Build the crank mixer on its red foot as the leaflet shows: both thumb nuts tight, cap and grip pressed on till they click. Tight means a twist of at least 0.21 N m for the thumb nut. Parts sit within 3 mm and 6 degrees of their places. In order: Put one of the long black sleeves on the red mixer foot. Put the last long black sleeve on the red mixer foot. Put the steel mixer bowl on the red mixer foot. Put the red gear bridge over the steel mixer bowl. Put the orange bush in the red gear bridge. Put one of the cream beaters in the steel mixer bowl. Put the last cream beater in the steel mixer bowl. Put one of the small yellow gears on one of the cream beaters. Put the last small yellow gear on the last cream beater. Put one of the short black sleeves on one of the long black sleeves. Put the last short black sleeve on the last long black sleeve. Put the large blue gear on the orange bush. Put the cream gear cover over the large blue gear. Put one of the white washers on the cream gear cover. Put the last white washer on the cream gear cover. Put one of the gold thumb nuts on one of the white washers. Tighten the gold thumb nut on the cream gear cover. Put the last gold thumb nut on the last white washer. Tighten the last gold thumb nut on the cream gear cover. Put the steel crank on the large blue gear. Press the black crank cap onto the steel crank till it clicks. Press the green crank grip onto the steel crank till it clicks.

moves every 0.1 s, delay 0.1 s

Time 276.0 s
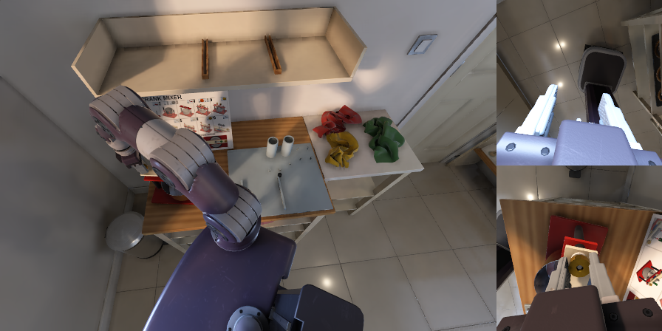C558 R398676358501600500484500599029e440573327 L404652208500600500540500592060e443537203 E433558

R500498499500555500500
R500498499501554500500
R500498499501555500500
R500498499500554501500
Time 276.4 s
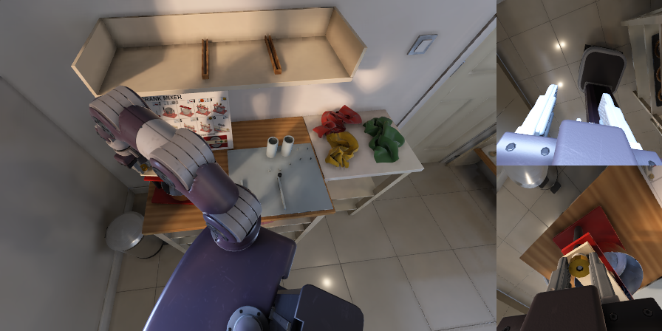C558 R398676358501600501561499579028e440573327 L404652208500600500540500592060e443537203 E433558

R501498498500555501500
R500498498500555501500
R500498498500555500500
R500498498500555500500
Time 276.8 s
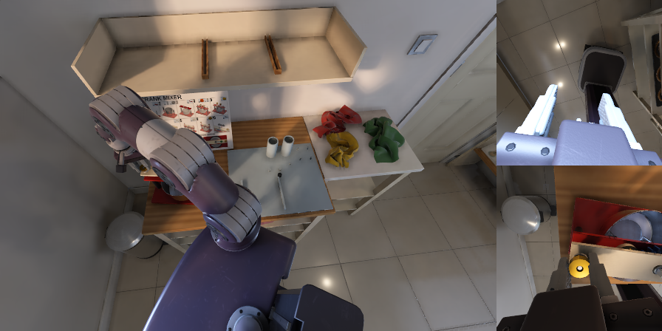C558 R398676358501600500600499510028e440573327 L404652208499600500540500592060e443537203 E433558

R500498498500555501500
R500498498500555501500
R499498498500554500500
R499498498500555500500
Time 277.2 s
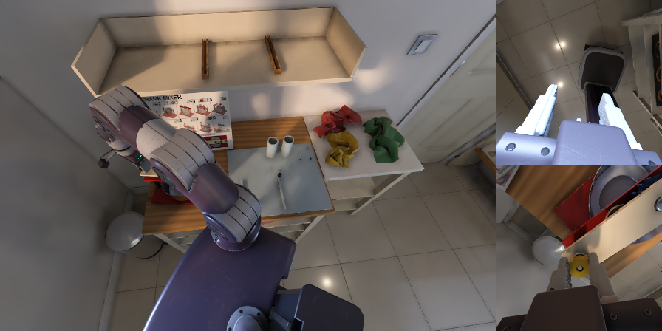C558 R398676358501600500575499434028e440573327 L404652208499600500540500592060e443537203 E433558

R499498498501556501500
R499498499501555501500
R499498499501555501500
R499498499500549501500
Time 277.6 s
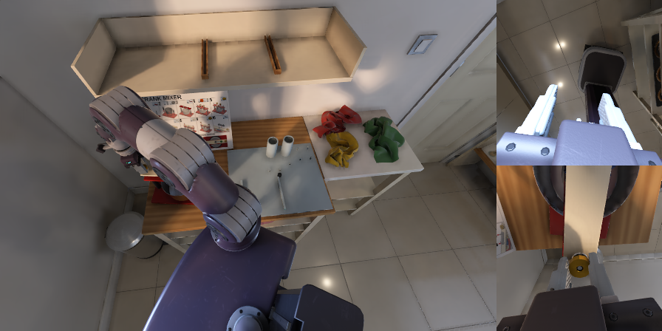C558 R398676358501600500503500400028e440573327 L404652208499600500540500592060e443537203 E433558

R499498499500530501500
R499498499501510500500
hold
R499498499500500501500
